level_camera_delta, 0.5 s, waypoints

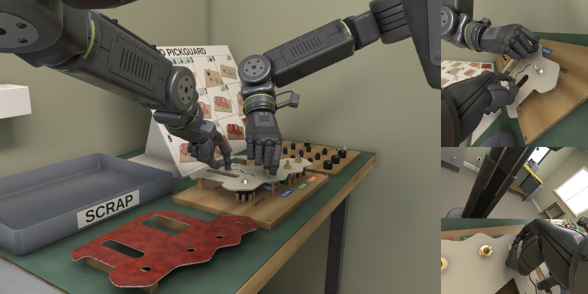R 93 243 696, 0 100 -7, 6 -7 -100, 3, tips 15 28 89, 15 51 90, 5 36 55, -8 34 49, -18 33 44. L -25 239 681, -6 99 14, -57 8 -81, 0, tips 28 -66 80, 25 -93 102, 5 -33 54, -8 -32 50, -19 -32 46. Base. Camera 273, 0 26 96, 100 -1 0

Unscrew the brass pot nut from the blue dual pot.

R500499502501603500503t500498500i499502500m500500500r500500500l500500501 L501501500499500501501t500500500i500502501m500500500r500500500l500500500 B500500500
